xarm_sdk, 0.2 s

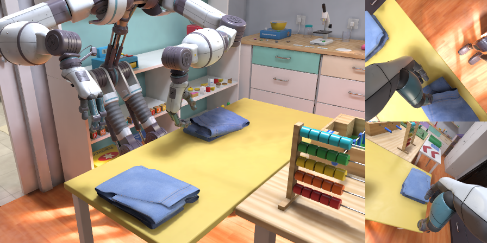R 466 -611 204, -10 1 -100, 97 -24 -9, 69, tips 21 14 153, 30 102 154, 6 103 155. L 550 -207 113, 11 70 -71, 10 70 71, 44, tips 21 -26 153, 30 -90 155, 6 -91 155. Base. Camera 1345 -1261 635, -57 73 -39, 79 61 -2
right.set_servo_cartesian([465.8, -611.2, 204.3, -174.6, 0.8, 76.3])
right.set_gripper_position(491)
right.move_thumb(21.3, 13.6, 152.8)
right.move_index(30.3, 102.4, 154.5)
right.move_middle(5.9, 103.0, 154.5)
left.set_servo_cartesian([549.8, -207.4, 113.0, 134.9, 0.2, 171.5])
left.set_gripper_position(316)
left.move_thumb(20.8, -25.9, 153.0)
left.move_index(30.0, -90.3, 154.6)
left.move_middle(6.0, -90.7, 154.5)
base.move(0.0, 0.0, 0.0)

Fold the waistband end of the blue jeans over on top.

right.set_gripper_position(493)
right.move_thumb(21.4, 13.3, 152.8)
right.move_index(30.2, 102.7, 154.5)
right.move_middle(5.9, 102.4, 154.6)
left.set_servo_cartesian([531.2, -197.8, 106.1, 134.5, 0.1, 168.2])
left.set_gripper_position(318)
left.move_thumb(21.1, -25.9, 153.0)
left.move_index(30.0, -90.4, 154.6)
left.move_middle(6.1, -90.8, 154.5)
base.move(-0.1, 0.0, 0.0)
